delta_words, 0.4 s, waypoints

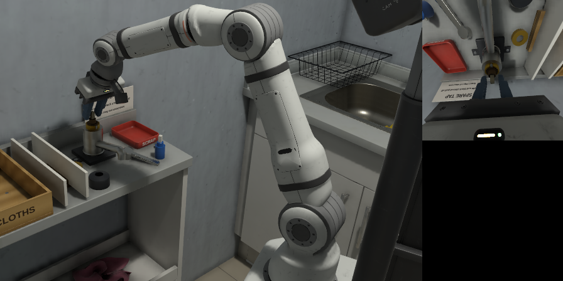R -267 596 1237, -30 90 31, -71 1 -71, 26. Camera 724, 4 47 88, 100 -7 0

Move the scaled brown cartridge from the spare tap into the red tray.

R up 1 away 1 tipaway 0 close 26
